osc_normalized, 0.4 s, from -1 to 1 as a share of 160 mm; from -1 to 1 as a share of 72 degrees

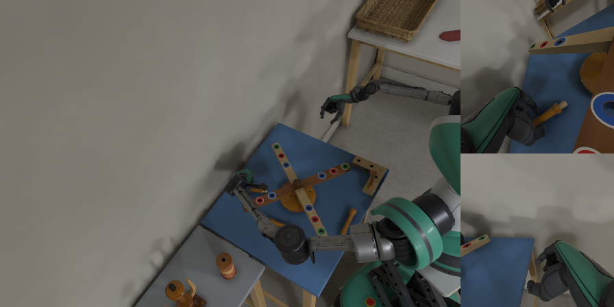R 663 -34 95, -17 63 -76, 97 25 -1, 21, tips 15 22 124, 15 73 126, 6 43 74, -10 40 66, -21 39 59. L 600 402 20, -1 -2 -100, -76 66 0, 12, tips 15 -28 124, 16 -66 125, 6 -43 74, -10 -40 66, -22 -39 59. Base. Camera -185 711 1401, 57 -19 -80, -49 -86 -15

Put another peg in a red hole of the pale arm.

[0.000, 0.000, 0.000, 0.000, 0.000, 0.000, 0.57, 0.000, 0.000, 0.000, 0.000, 0.000, 0.000, 0.000, 0.000, 0.000, 0.000, 0.000, 0.000, 0.000, 0.000, 0.000, 0.004, 0.000, -0.010, 0.000, 0.000, 0.000, 0.88, 0.001, -0.018, -0.001, 0.001, 0.034, 0.005, 0.000, 0.000, 0.000, 0.000, 0.000, 0.007, 0.000, 0.000, 0.000, 0.000, 0.000, 0.000]
